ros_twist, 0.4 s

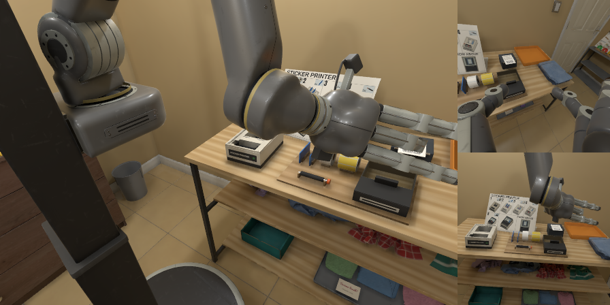R 353 -500 331, 80 -39 -45, -38 -92 13, 87, tips 0 -63 176, 30 125 157, 0 47 178, -30 125 157. Base. Camera -122 -580 572, 59 62 -52, 67 -73 -11

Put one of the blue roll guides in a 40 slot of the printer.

twist: {linear: {x: 0.199, y: 0.073, z: -0.110}, angular: {x: -0.02, y: 0.39, z: 0.18}}
gripper: {position: 0.056}
thumb: {thumb_x: 0.000, thumb_y: 0.027, thumb_z: 0.000}
index: {index_x: 0.000, index_y: 0.000, index_z: 0.000}
middle: {middle_x: 0.000, middle_y: -0.035, middle_z: 0.000}
ring: {ring_x: 0.000, ring_y: 0.000, ring_z: 0.000}
cmd_vel: {linear: {x: 0.000, y: 0.000}, angular: {z: 0.000}}
